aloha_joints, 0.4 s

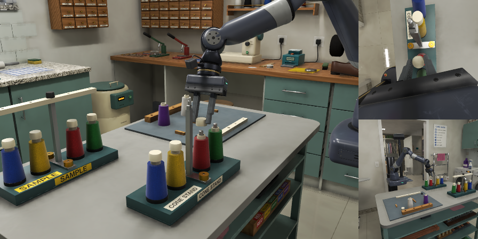R joints -41 47 66 24 58 -73, 448 448 987, -9 39 -92, 98 22 0, 31. Torso joints 522. Base. Camera -32 1207 1274, 56 -77 -31, -81 -59 -1
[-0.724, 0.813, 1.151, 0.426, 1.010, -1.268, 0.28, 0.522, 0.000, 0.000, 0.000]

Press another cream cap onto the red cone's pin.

[-0.721, 0.813, 1.155, 0.427, 1.008, -1.272, 0.00, 0.522, 0.000, 0.000, 0.000]
